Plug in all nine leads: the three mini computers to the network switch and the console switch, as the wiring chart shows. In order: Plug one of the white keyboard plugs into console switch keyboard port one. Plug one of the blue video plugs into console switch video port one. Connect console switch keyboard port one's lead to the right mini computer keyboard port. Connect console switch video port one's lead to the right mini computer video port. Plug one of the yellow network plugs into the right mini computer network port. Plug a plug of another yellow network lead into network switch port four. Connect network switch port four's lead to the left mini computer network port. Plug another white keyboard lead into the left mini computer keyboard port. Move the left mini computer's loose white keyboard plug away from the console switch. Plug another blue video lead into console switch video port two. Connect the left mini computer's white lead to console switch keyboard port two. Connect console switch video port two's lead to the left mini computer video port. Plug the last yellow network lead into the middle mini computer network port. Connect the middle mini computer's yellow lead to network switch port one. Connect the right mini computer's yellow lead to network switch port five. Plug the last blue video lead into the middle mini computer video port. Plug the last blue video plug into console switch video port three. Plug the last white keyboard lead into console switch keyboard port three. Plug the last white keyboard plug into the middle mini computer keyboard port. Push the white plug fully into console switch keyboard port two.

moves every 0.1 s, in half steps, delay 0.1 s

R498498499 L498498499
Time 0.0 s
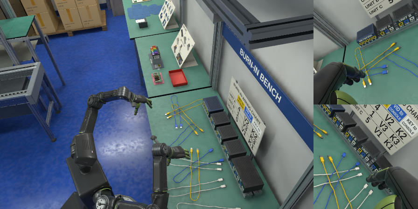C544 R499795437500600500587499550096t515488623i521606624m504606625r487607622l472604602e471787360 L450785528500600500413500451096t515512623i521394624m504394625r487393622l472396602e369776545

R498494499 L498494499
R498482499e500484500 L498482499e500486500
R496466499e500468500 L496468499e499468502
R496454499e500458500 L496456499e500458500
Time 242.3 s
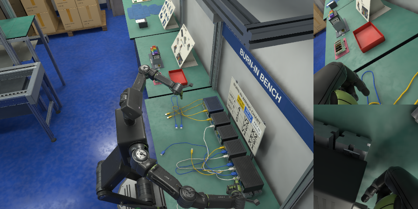C544 R590854431519505598494600496005t514533623i515562626m507545564r490542557l478541552e508802385 L519829602517598503517500401011t515472625i515434625m506457574r490460566l479461560e452774617

R486484464474494500500t501498501m499500506l501498503
R486476476452486500500m499500505l501498503
R486470484440484500500m500500504r500500502l501498503e508426496
R484468488436484500500m500500502r500500502l500500502e510428502
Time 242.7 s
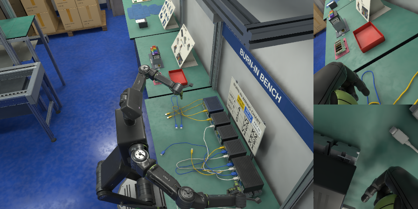C544 R586851424512535593495594466007t515531624i515563626m506543571r490541563l479538557e507791381 L519829602517598503517500401011t515472625i515434625m506457574r490460566l479461560e452774617

R484468488434482500500m500500502r500500502l500500502e510434512
R484470490434482500500r500500502
R482470492434482500500m500501502r500500502
R482470492434482500500l500501501
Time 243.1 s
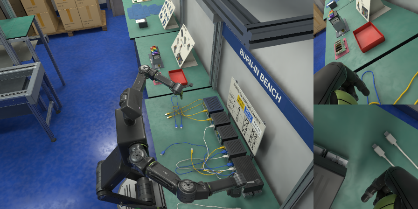C544 R583847421502570571501571430007t515531624i515563626m506543573r490540565l479538559e508781383 L519830602517598503517500401011t515472625i515434625m506457574r490460566l479461560e452774617

R482472494432482500500
R482474494434484500500
R482476494436484502500e524476546
R484478496440484502500e524486546
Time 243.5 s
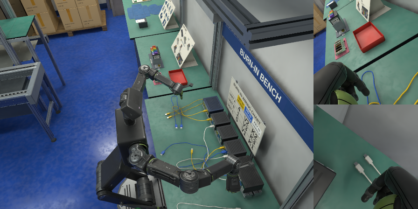C544 R579843417496596529511530405007t515531624i515563626m506544574r490541566l478539559e512771390 L519830602517598503517500401011t515472625i515434625m506457574r490460566l479461560e452774617

R488484498454488500500
R490490498470492500500
R494494498
hold
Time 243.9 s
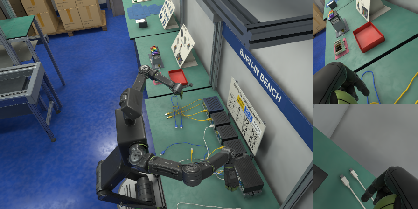C544 R577840415495600499519500402007t515531624i515563626m506544574r490541566l478539559e516768397 L519830602517598503517500401011t515472625i515434625m506457574r490460566l479461560e452775617

R498498498500500500500
hold
hold
B500506500
B501516500
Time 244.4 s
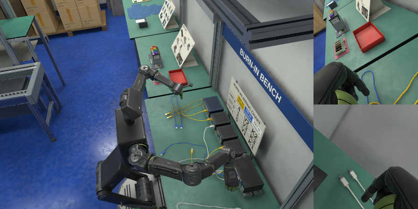C544 R577840415495600499519500402007t515531624i515563626m506544574r490541566l478539559e516768397 L519829602517598503517500401011t515472625i515434625m506457574r490460566l479461560e452775617

B502527500
B503537500
B503546500
B503552500
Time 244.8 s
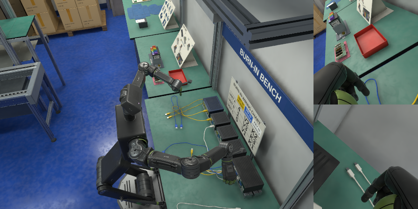C544 R576840431494600499519500402007t515531624i515563626m506544574r490541566l478539559e514768414 L517830618517598503517500401011t515472625i515434625m506457574r490460566l479461560e450775633

B503556500
B504559500
B504559500
B503557501
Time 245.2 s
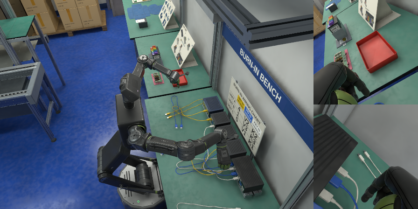C544 R573840456495600499519500402007t515531624i515563626m506544574r490541566l478539559e512768438 L514829643517598503517500401011t515472625i515434625m506457574r490460566l479461560e448775658

B503554501
B503548500
B503539500
B502530500
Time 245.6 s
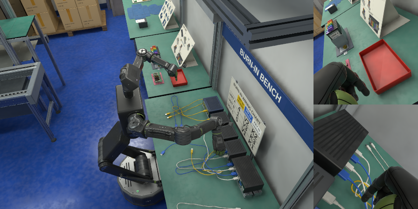C544 R571840476495600499519500402007t515531624i515563626m506544574r490541566l478539559e510768455 L512830663517598503517500401011t515472625i515434625m506457574r490460566l479461560e446775675

B501519500
B500508500
hold
hold
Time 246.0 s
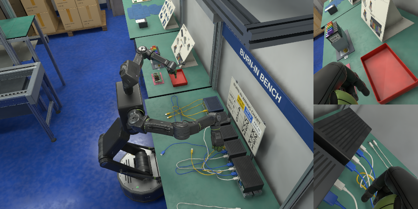C544 R570840482495600499519500402007t515531624i515563626m506544574r490541566l478539559e509768464 L511829669517598503517500401011t515472625i515434625m506457574r490460566l479461560e445774684

hold
hold
hold
hold
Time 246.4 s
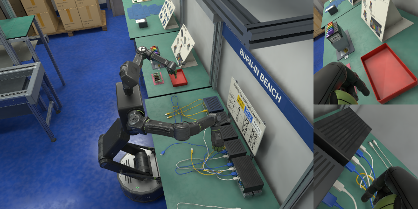C544 R570840482495600499519500402007t515531624i515563626m506544574r490541566l478539559e509768464 L512830669517598503517500401011t515472625i515434625m506457574r490460566l479461560e445775684

hold
hold
R484500502500510498500
R468500508500522496500
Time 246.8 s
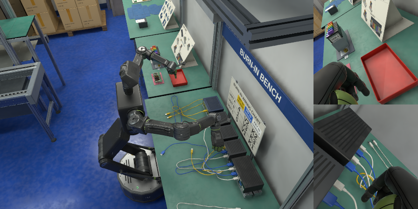C544 R569840483495600499516500401007t515531624i515563626m506544574r490541566l478539559e509768464 L512830669517598503517500401011t515472625i515434625m506457574r490460566l479461560e445775684

R444502514500540494500 L498498500
R422506520500554492500
R410508524500562492500
R404508524498568492500
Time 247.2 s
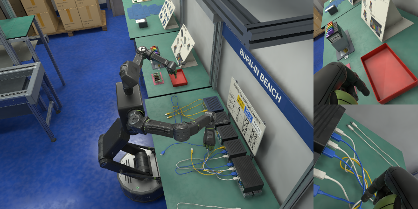C544 R557841486500600500486500401007t515531624i515563626m506544574r490541566l478539559e508768463 L512830669517598503517500401011t515472625i515434625m506457574r490460566l479461560e445775684

R402510524496570492500
R404510526496570492500e496504492
R404508526494570492500e496502492
R404508526494570494500e494504488
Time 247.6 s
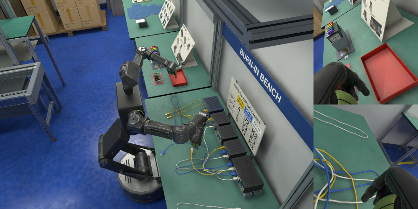C544 R534844493507600494433500425007t515531624i515563626m506544574r490541566l478539559e507770460 L512830669517598503517500401011t515472625i515434625m506457574r490460566l479461560e445775684

R406508528494568496500
R406508528492568496500
R406508528492570496500
R406510526492570498500
